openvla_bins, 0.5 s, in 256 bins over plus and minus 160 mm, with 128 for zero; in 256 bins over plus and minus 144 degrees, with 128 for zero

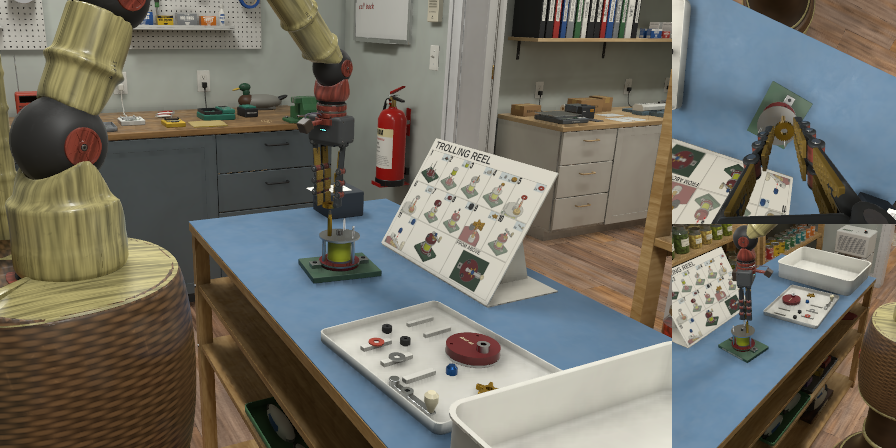R -13 -60 1435, -2 95 31, -77 -21 60, 29. Camera 553, 2 -95 -30

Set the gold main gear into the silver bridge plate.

129 135 130 128 128 128 46
